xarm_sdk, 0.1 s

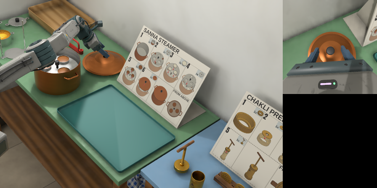R 866 -121 81, 50 -41 -76, -65 -76 -1, 74. Camera -628 -1066 1271, 70 33 -64, 49 -87 8
arm.set_servo_cartesian([866.1, -120.6, 81.1, -179.3, -40.1, -40.8])
arm.set_gripper_position(575)

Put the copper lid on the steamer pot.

arm.set_servo_cartesian([867.0, -121.2, 69.0, -179.3, -40.1, -40.9])
arm.set_gripper_position(418)
